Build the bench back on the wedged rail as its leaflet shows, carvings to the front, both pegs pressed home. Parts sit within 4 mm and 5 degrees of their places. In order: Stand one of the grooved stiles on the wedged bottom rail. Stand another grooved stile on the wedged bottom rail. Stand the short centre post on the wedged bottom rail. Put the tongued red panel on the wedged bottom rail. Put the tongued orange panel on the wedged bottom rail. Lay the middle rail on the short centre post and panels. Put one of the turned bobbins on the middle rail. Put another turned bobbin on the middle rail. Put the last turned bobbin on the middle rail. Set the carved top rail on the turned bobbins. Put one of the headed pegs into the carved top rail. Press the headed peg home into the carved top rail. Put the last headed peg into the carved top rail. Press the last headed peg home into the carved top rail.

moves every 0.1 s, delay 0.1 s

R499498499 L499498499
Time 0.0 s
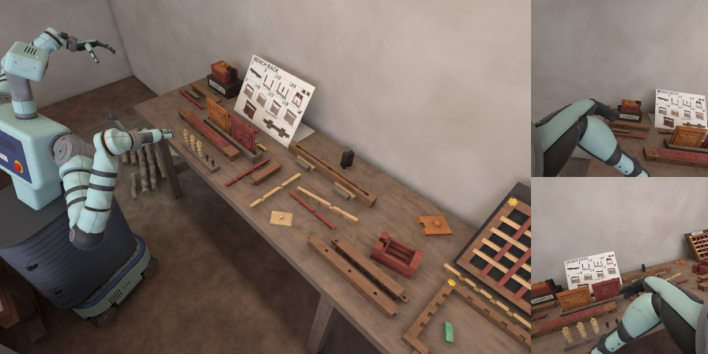C546 R407675470490558581599500512081t513490603i518589604m503590605e366705386 L320664596574559468457507410080t513510603i518411604m503411605e213678591

R498495499e494489495 L498495499
R498489498e482471486 L498487498e497486496
R497481497501500499500e476456481 L497478497501500499500e495475493
R497474496e479448482 L497473496e496472492
R498474497e486450486 L498474497e498473492
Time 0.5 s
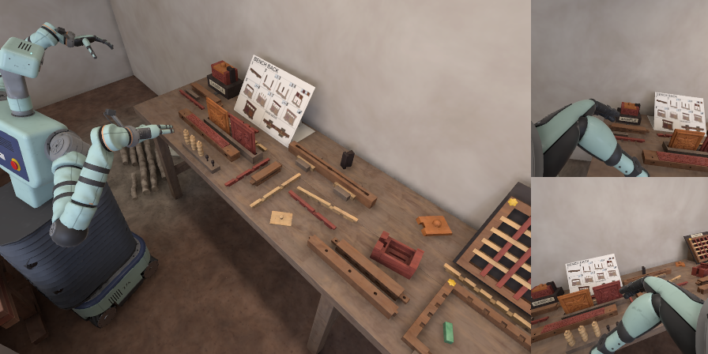C546 R407668470491558581599499512081t513490603i518589604m503590605e359693381 L320657595575559469456508410080t513510603i518411604m503411605e211672590

R500479499e492459489 L499479500e499476493
R500480501e495463491 L500481501e499478494
R500481501e496465492 L500481501e499479494
R500481500e497466493 L500482500e499480494
R499481500e498466493 L499482500e500480495
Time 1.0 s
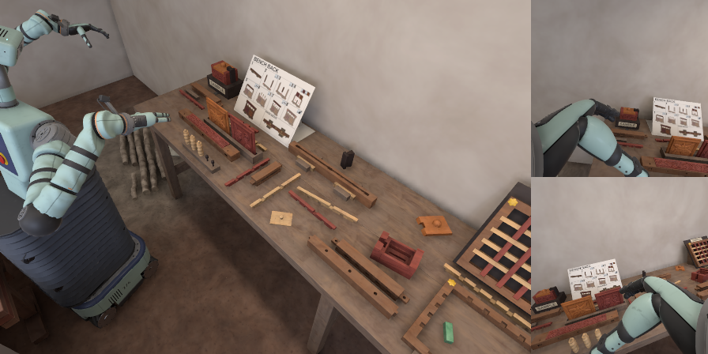C546 R407657470490558581599499512081t513490603i518589604m503590605e354669375 L320646595575558469456508410080t513510603i518411604m503411605e210658586

R499482500e498465494 L499483501e500481495
R500486501e499467494 L500488501e499483495
R500493501499500500500e500478497 L501496502e500490496
L500500501499500501500
R500500500
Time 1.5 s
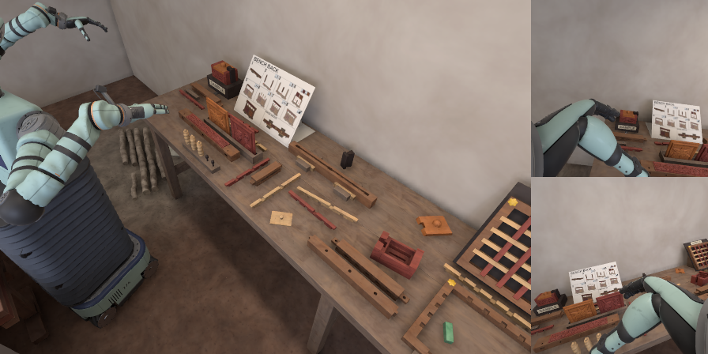C546 R407651470490558581599499513081t513490603i518589604m503590605e353652371 L320641596575559468456507410080t513510603i518411604m503411605e210648583

R500498500
hold
L498497498
hold
Li501500500
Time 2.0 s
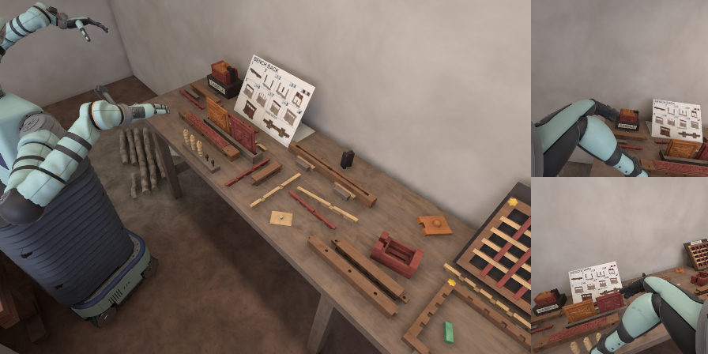C546 R407651470490559580599499512081t513490603i518589604m503590605e353652371 L320641596574559468456506410080t513510603i518411604m503411605e210648583

Li502500500m501500500
Lm502500500
hold
hold
hold
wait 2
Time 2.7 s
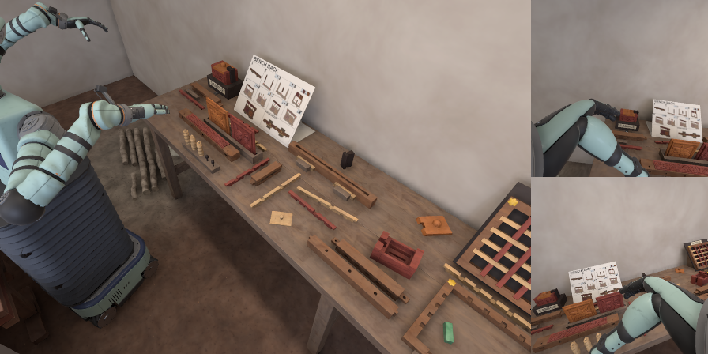C546 R407651470490559580599499512081t513490603i518589604m503590605e353652371 L320641596574559468456506410080t513510603i520411604m505411605e210648583

hold
Ri501500500
Ri502500500m501500500
Rm502500500
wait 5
R500500500501500501500
R502503501502501502500e506506502
R506508504502501503500e512513503
R510514508503501505500e518519506
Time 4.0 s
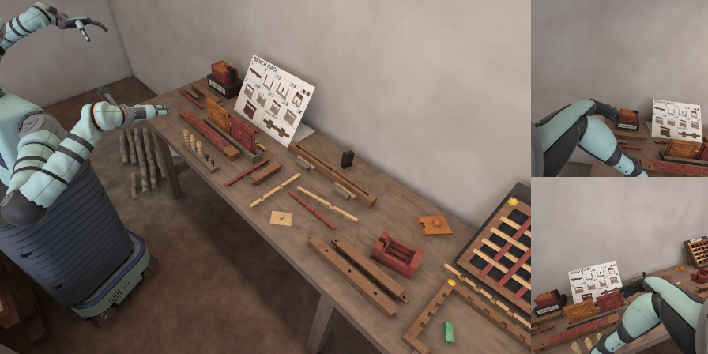C546 R408652471490557582599501512081t513490603i520589604m505590605e354654372 L320640596574559468456507410080t513510603i520411604m505411605e210648583

R513519513504501507500e524526510
R515523519505501508500e529530515
R515526527504501508500e535532521
R514528535502500508500e539531527 Le500501500
R512528542501500507500e541527534
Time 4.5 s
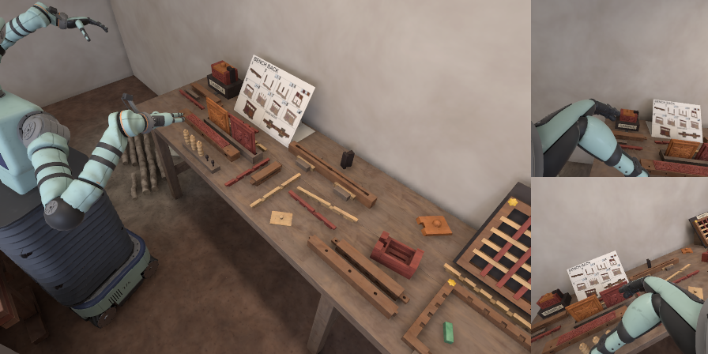C546 R416665483483549586598515512081t513490603i520589604m505590605e368669379 L320640596574559468456507410080t513510603i520411604m505411605e210648583

R509525548499500505500e541522537
R506521551498501502500e540516542
R505516552497502499500e538510544
R503510550496502497500e535504544
R503505545496503495500e531496543
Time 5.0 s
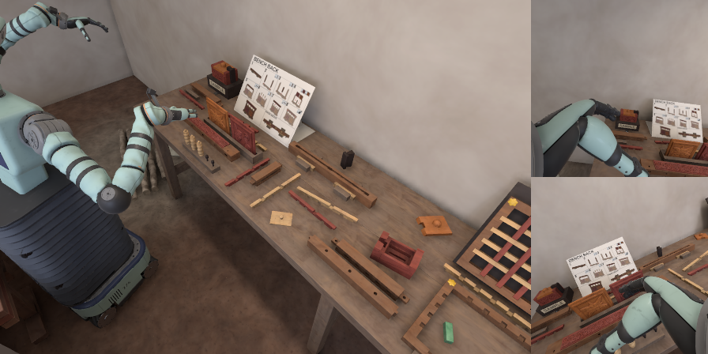C546 R420678511480550584597521510081t513490603i520589604m505590605e390680401 L321641596574559468456506410080t513510603i520411604m505411605e210648583

R504500539496504492500e526491538
R505495532497504491500
R505492526498504491500
R505492519499504491500e512489523
R504492513500504493500e509488516
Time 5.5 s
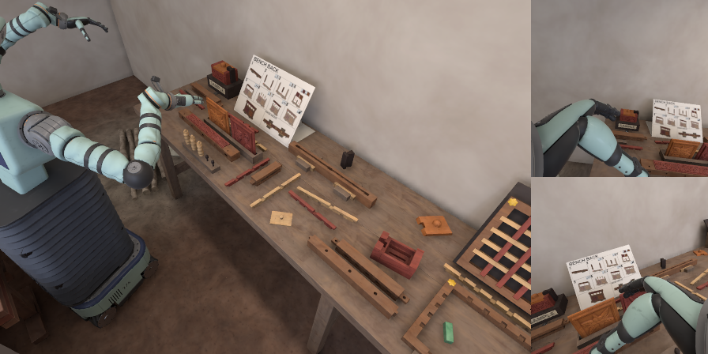C546 R423678530494557582600506503081t513490603i520589604m505590605e403675421 L320641596574559468456506410080t513510603i520411604m505411605e210648583

R503493508500503495500e506492511
R501495504
hold
R499498499
hold
hold
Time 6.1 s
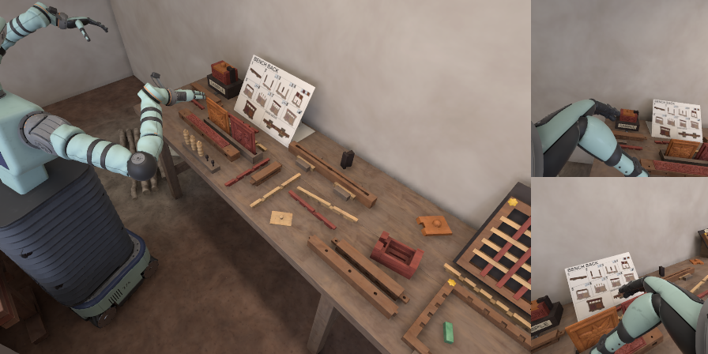C546 R425676533500558582600500499081t513490603i520589604m505590605e405671426 L320640596574559468456507410080t513510603i520411604m505411605e210648583

hold
hold
R498497498
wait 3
R495501504500498499500t500503501i500493501m500496500 L493501502500498500500t500497501i500506501m500504500
R489505509499496499500t500509501i500488501m500491500 L486505506500496499500t500496501i500508501m500505500
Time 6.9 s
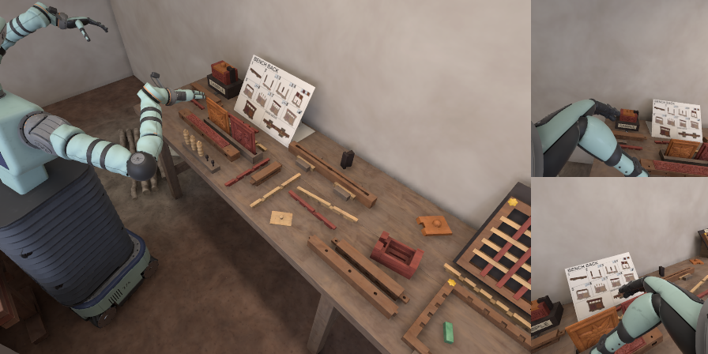C546 R425676533500558582600500499081t513490603i520589604m505590605e405671426 L320640596574559468456506410080t513510603i520411604m505411605e210648583

R480510517497493498500t500511501i500487500m500488500 L476510512499493499500t500496501m500505500
R473514525496490497500t500512500i500496500m500488500 L466515518499490500500t500495501m500505500
R469517529495488497500t500504500i500496500m500495500 L461518521499488500500t500495501i500501500m500502500
R468519530495487497500t500504500m500496500 L459519521498488500500t500485502i500507501m500506500
R468520531495487497500t500507500i500494500m500497500 L459520521498488500500t500498500i500501500m500501500
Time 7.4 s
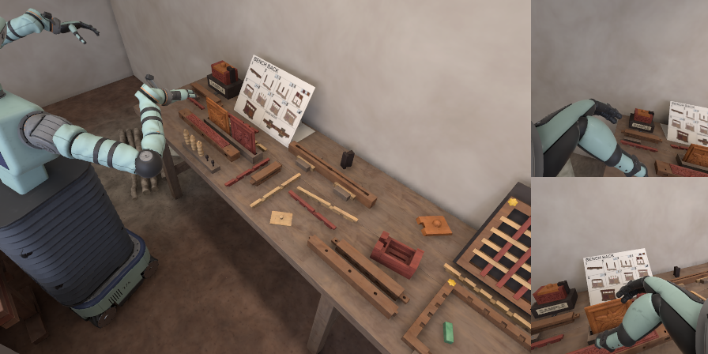C546 R413683544491563577599497514060t513503605i520576605m505575605e407677436 L306648604579558480471506404073t513504605i520419605m505418605e196649576

R467520531495487497500t500502500i500499500m500498500 L459519521498487500500t500491501i500505501m500506500
R467519531495487498500 L459519521498487500500t500506498i500497499m500499500
R468519531495487498500 L460519520499488501500t500505499
R468520531495487497500 L461519520499488501500
R468520531495487497500e492509534 L465517518498489500500i500498500
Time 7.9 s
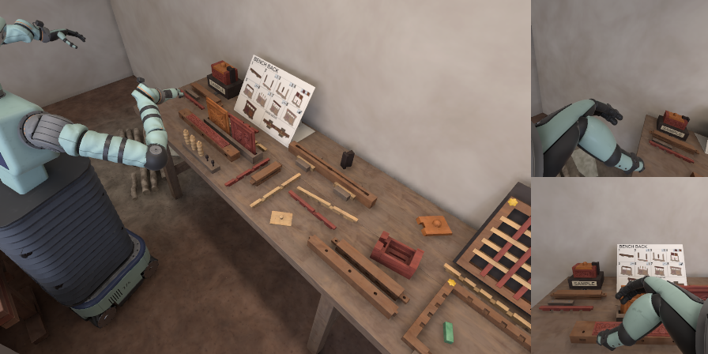C546 R394696561477571567592494539055t513505605i520573605m505573605e404687454 L283659617582557497494502400066t513500605i520421605m505420605e179642562

R468520531495487497500 L474512513499492500500
R468520531495487497500 L484506507500495500500
R468520531495487497500 L493502503500497500500
R468520531495488498500 L498500500
R469520531495488498500
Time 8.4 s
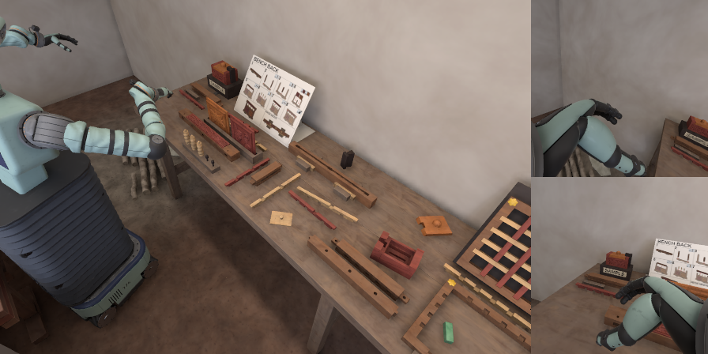C546 R375708579467579552579493561056t513505605i520573605m505573605e398692473 L271666624582557507508501400070t513502605i520419605m505419605e175636556

R468520531495487497500
R468520531495487497500
R468519531495488497500e479495536
R470518530495488497500
R473517527496489498500
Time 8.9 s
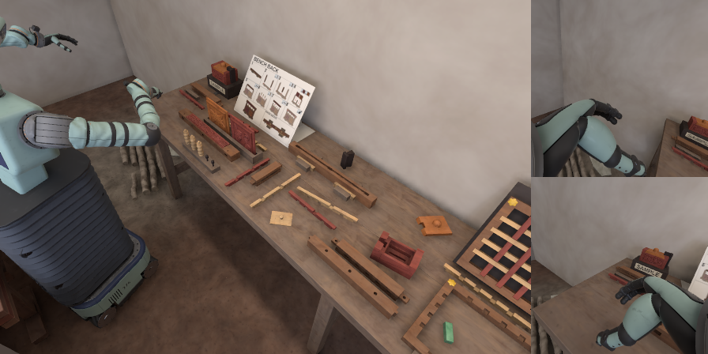C546 R357720596461586534562497579056t513505605i520573605m505573605e387692493 L271666624582557507508501400070t513502605i520419605m505419605e175636556

R480512519497492499500
R488506511498496499500
R495502504
hold
R501499498
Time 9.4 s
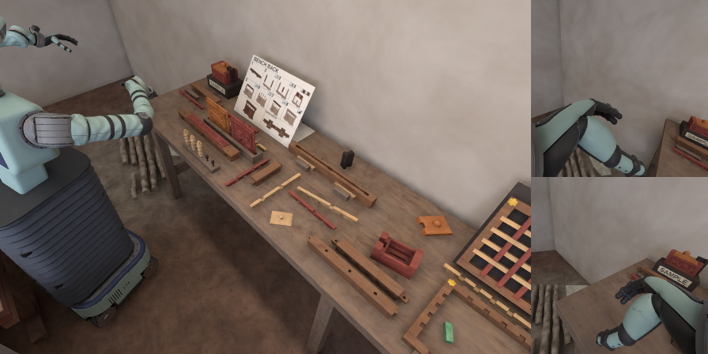C546 R347727605460589524551500586056t513505605i520573605m505573605e378690504 L271666624582557507508501400070t513502605i520419605m505419605e175636556

hold
R500498499500499500500
R500498499
L500497498
L500497497
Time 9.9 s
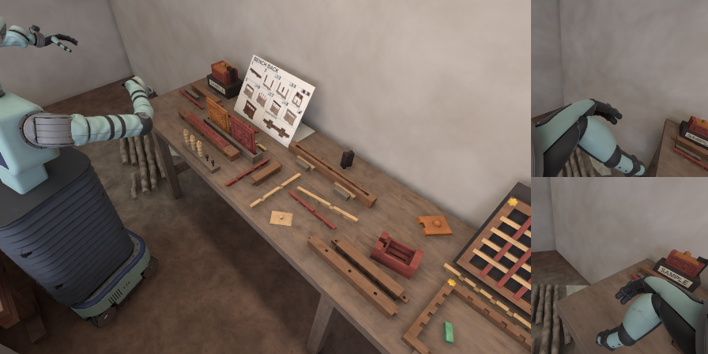C546 R347727605460589523550500587056t513505605i520573605m505573605e378690504 L271666624582557507508501400070t513502605i520419605m505419605e175636556

L500497497
hold
hold
hold
B502500499
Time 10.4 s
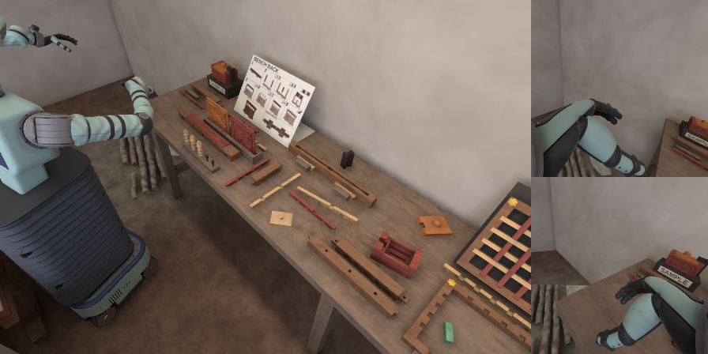C546 R347727605460589524550500586056t513505605i520573605m505573605e378690504 L271665623582557507508501400070t513502605i520419605m505419605e175636555

B509500495
R501499499 B519501488
B528501482
B537501477
L503500501 B546500472
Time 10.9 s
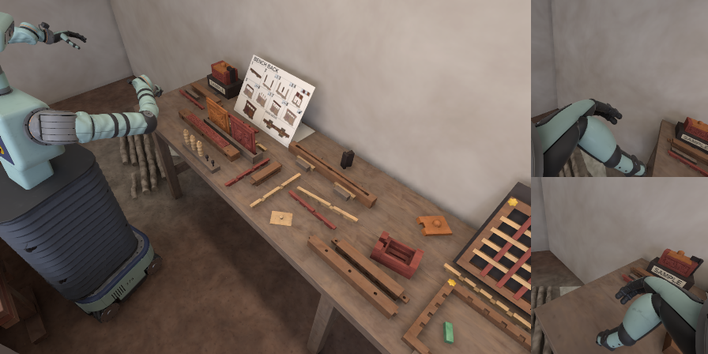C546 R357727610461589525554500584056t513505605i520573605m505573605e383690507 L282665631582556504504501400070t513502605i520419605m505419605e182636566

B552500468
B556501466
B558501464
B559500463
B558500464
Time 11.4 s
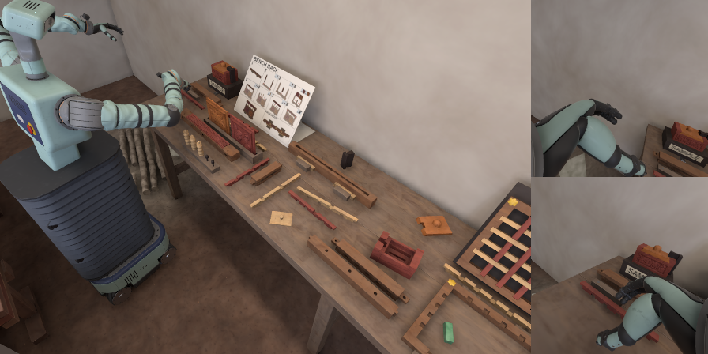C546 R392727624465589530564500577056t513505605i520573605m505573605e403690518 L320665655582557493491500400070t513502605i520419605m505419605e211636601

B555500466
B550500469
L498497497500500500500 B543501473
B535501478
B526500484
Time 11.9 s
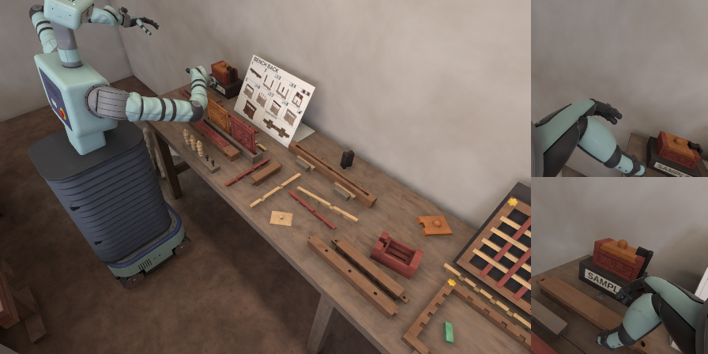C546 R425727633468588534573500568056t513505605i520573605m505573605e424690526 L358665672580557483479500402070t513502605i520419605m505419605e243635632

B515500491
L498497496 B506500497
hold
hold
hold
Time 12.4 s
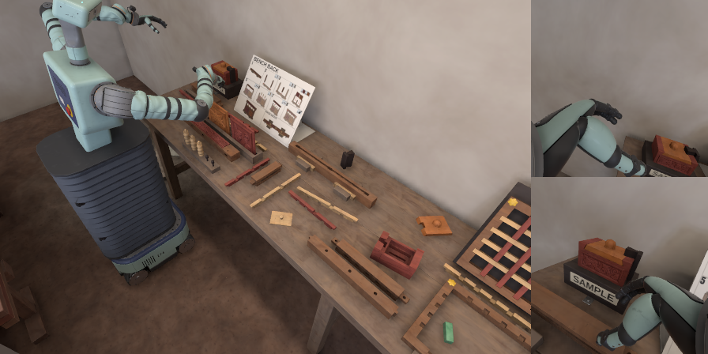C546 R431727633469589535575500567056t513505605i520573605m505573605e430690527 L365665674580557481477500403070t513502605i520419605m505419605e253635639

hold
hold
hold
hold
hold
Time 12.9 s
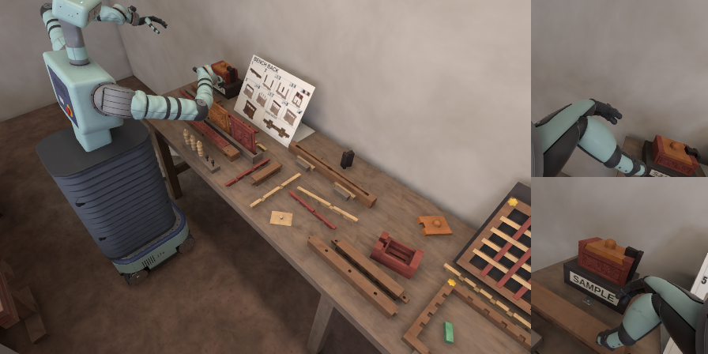C546 R431727634469589535575500567056t513505605i520573605m505573605e429690528 L365665675580557481477500403070t513502605i520419605m505419605e253636640

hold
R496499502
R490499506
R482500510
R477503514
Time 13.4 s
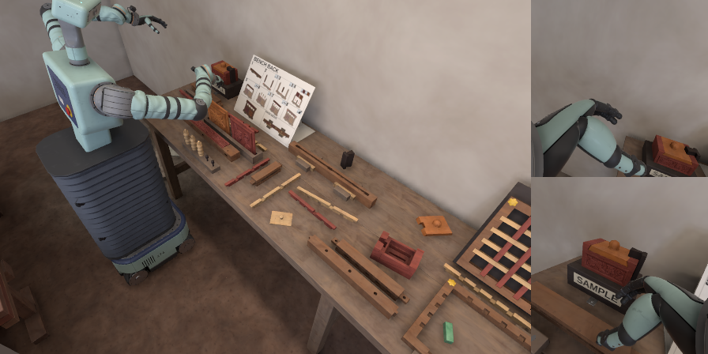C546 R428727636469589535575500567056t513505605i520573605m505573605e428690529 L365665674580557481477500403070t513502605i520419605m505419605e253636640

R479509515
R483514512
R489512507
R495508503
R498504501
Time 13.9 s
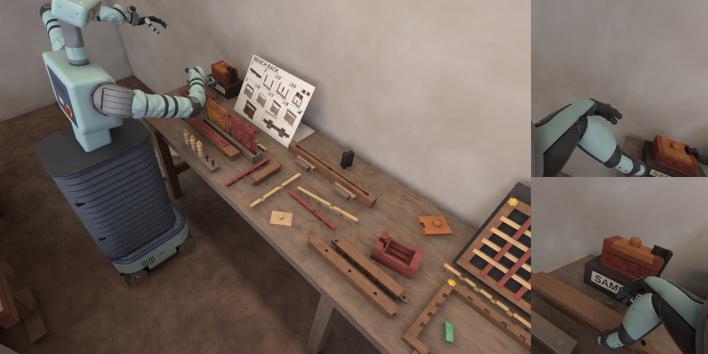C546 R419733643469589535575500567056t513505605i520573605m505573605e421693536 L365665675580557481477500403070t513502605i520419605m505419605e253636640

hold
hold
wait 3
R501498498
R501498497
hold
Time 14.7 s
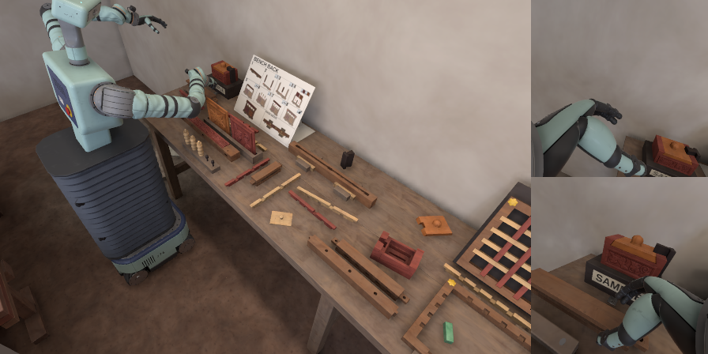C546 R419734643469589535575500567056t513505605i520573605m505573605e420693537 L365665674580557481477500403070t513502605i520419605m505419605e253636640

hold
hold
R497498503500500501500
R494499507
R490499513
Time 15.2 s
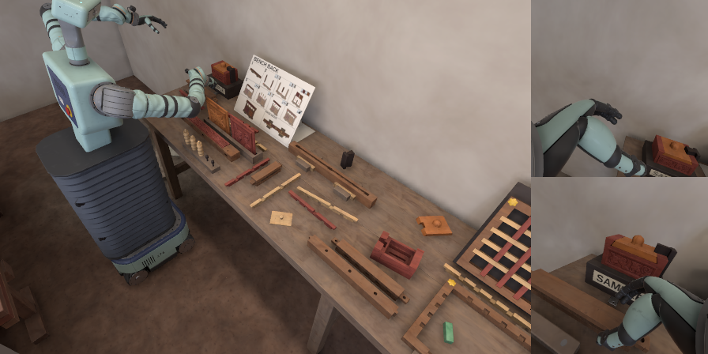C546 R418734644468588535575501567056t513505605i520573605m505573605e420693538 L365665674580557481477500403070t513502605i520419605m505419605e253636640

R486500520501500500500
R485504522
R485508520t500502500i500497500m500497500
R488514515t500503500i500498500m500498500
R490517510t501514499i500493500m500493499e475491520
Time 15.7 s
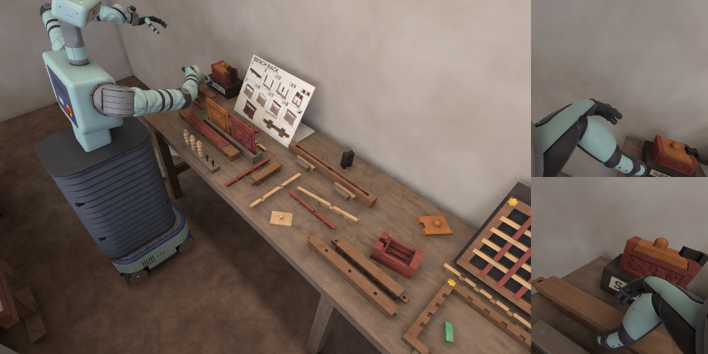C546 R411738655468588535574501567054t513506605i520572605m505572605e409690548 L365665675580557481477500403070t513502605i520419605m505419605e253636640

R492515506t500501500i500499500m500499500e479490517
R496510503t500499500e481492514
R497506501e484495510
R498502500e488496507
hold
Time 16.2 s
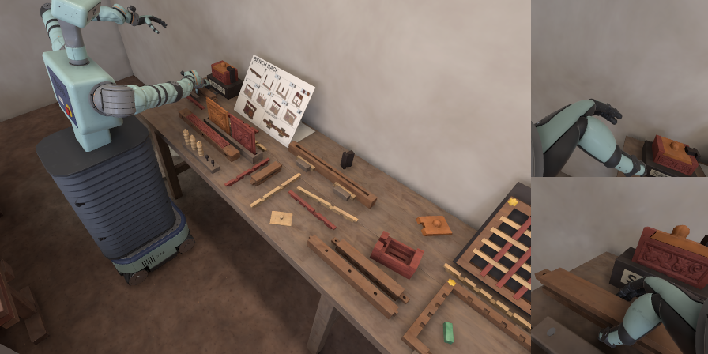C546 R408745659468588535574500567048t513509605i520570605m505570605e398686556 L365665674580557481477500403070t513502605i520419605m505419605e253636640

hold
R499498497
R499498497
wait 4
R499497496
hold
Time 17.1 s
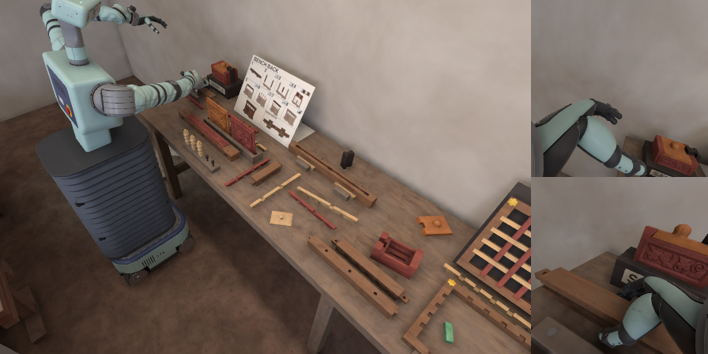C546 R408746659468588535575500567049t513509605i520570605m505570605e397686557 L365665674580557481477500403070t513502605i520419605m505419605e253636640

hold
hold
Rt500503500i500497500m500497500
Rt500505500i500495500m500495500
Rm500495500
Rt500504500i500495500m500495500
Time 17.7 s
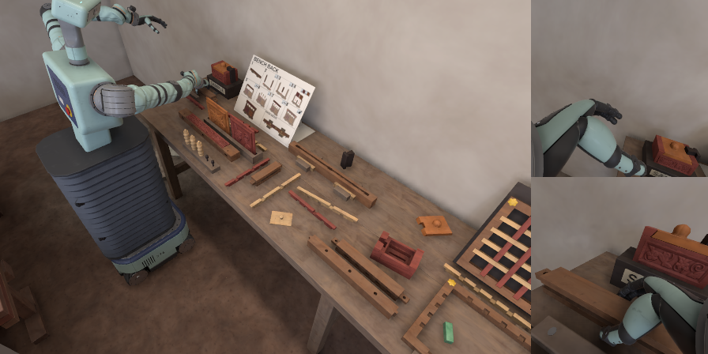C546 R408746659468588535575500567042t513512605i520567605m505567605e398686556 L365665674580557481477500403070t513502605i520419605m505419605e253636640

Rt500504500i500495500m500495500
Rt500504500i500495500m500495500
Rt500504500i500495500m500495500
Rt499500500i500499500m500499500
Rt500508498i500496499m500496498
Rt501517496i499493498m500493497
Rt502522494i499490497m500490496
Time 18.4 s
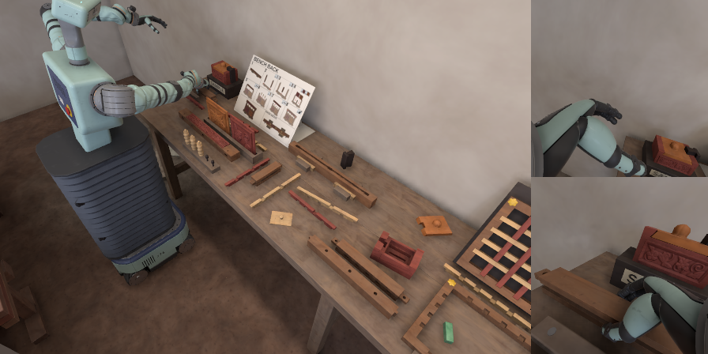C546 R408746659468588535575500567032t513517604i520561605m505561605e398686556 L365665674580557481477500403070t513502605i520419605m505419605e253636640

R499497497t501517496i499492498m500492497
R499496497t500514497i499491499m500491498
R500494497t500513497i499492499m499492498
R500490497t500514497i500491498m499491498e507494500
R499483497t501517496e513489499
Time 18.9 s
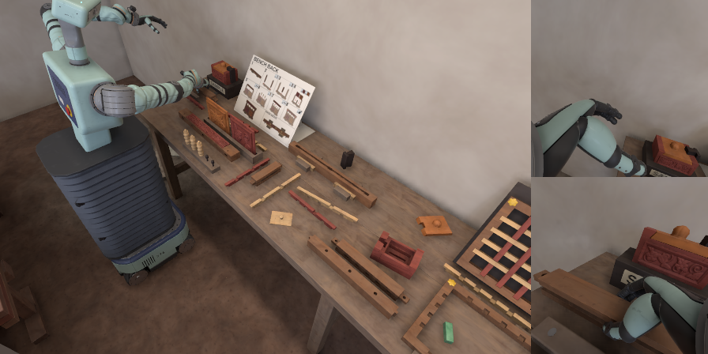C546 R408745659468588535575500567029t513519604i519560605m505561605e399686556 L365665675580557481477500403070t513502605i520419605m505419605e253636640

R499476497t502519495i499490497m500490496e516487498
R500472497t502520494i499490497m500489496e515487498
R500472497e513488498
R500478497i499490498
R499485498
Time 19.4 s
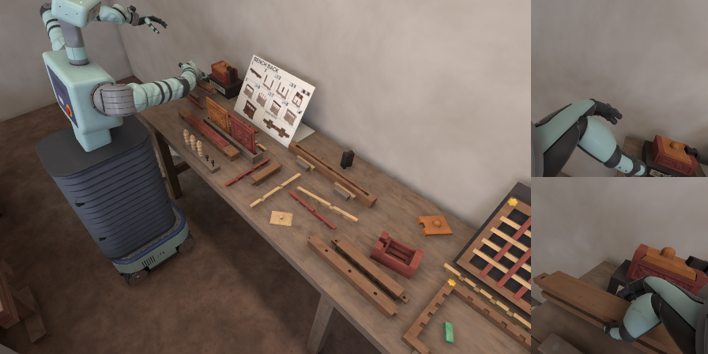C546 R408733658469588535575500566029t513519604i520560605m505560605e408679554 L365665674580557481477500403070t513502605i520419605m505419605e253636640

R499491498
hold
hold
hold
hold
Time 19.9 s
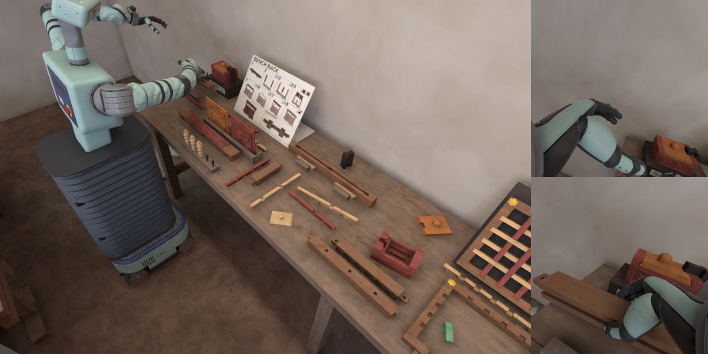C546 R408730659468588535575500567029t513519604i520560605m505560605e410678554 L365665674580557481477500403070t513502605i520419605m505419605e253636640

hold
R500498498
hold
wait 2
R501491497500499498500
R503483494500497496500
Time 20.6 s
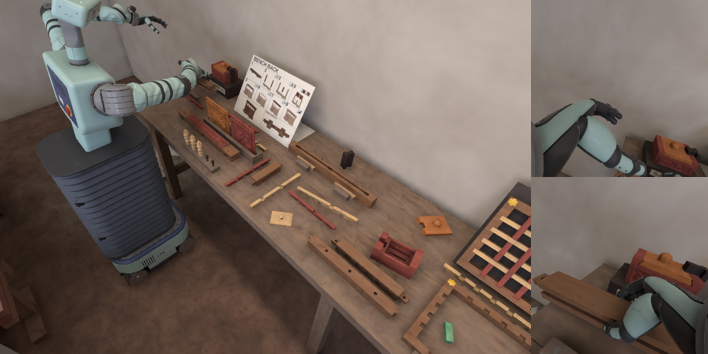C546 R408730659469588535574500567029t513519604i520560605m505560605e409678554 L365665675580557481477500403070t513502605i520419605m505419605e253636640

R507471491500495494500t503520495
R509460488500493491500
R511454486499492489500e522474490
R511451486499491488500e520470490
R511450486499491488500e517471490
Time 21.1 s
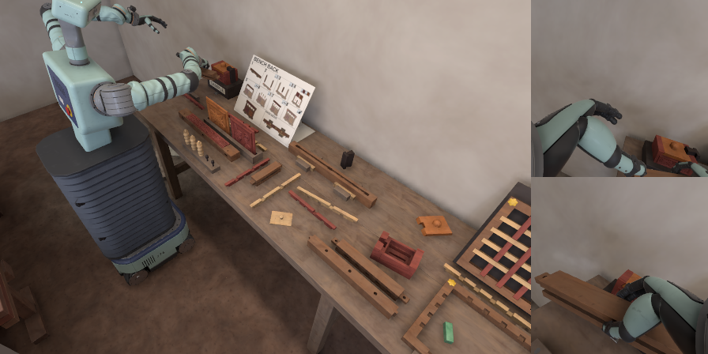C546 R413712654480593532565489575029t514519604i520560605m505560605e420669549 L365665674580557481477500403070t513502605i520419605m505419605e253635639

R512450486499491488500e515472489
R512452485499490488500e514473489
R513456484498490487500e512475488
R516465482498488484500e513480484
R519475479499486482500e515485481
